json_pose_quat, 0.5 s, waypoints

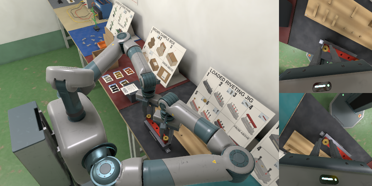R 421 -94 906, 0 1 -100, -54 84 1, 34. L 422 77 907, 0 0 -100, 55 -84 0, 34. Base. Camera 28 -600 1804, 33 66 -68, 87 -49 -4
{"right": {"position": [0.421, -0.094, 0.906], "rotation": [0.001, 0.284, -0.959, -0.003], "gripper": 0.034}, "left": {"position": [0.422, 0.077, 0.907], "rotation": [0.000, -0.959, -0.284, -0.001], "gripper": 0.034}, "base": [0.000, 0.000, 0.000]}

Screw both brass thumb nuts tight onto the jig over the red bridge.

{"right": {"position": [0.421, -0.094, 0.905], "rotation": [0.002, 0.135, -0.991, -0.001], "gripper": 0.001}, "left": {"position": [0.422, 0.078, 0.907], "rotation": [0.001, -0.991, -0.135, 0.000], "gripper": 0.001}}
